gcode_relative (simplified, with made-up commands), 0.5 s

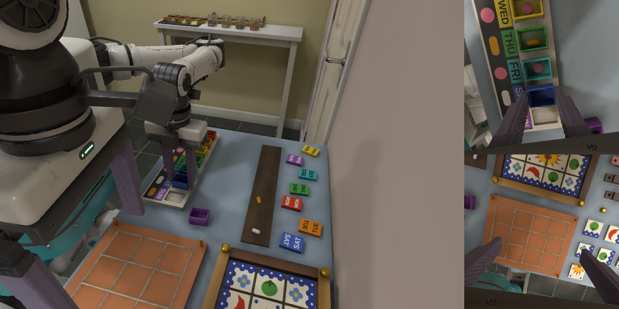R 318 -209 224, 0 0 -100, 0 -100 0, 128. L 291 114 37, -1 -1 -100, 99 -11 -1, 42. Base. Camera 474 -357 504, -9 78 -62, 99 14 3

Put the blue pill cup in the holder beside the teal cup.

T2 G91 G1 X-0.3 Y-0.3 Z-1.0 A0.6 B-0.5 C-0.1 S54.8
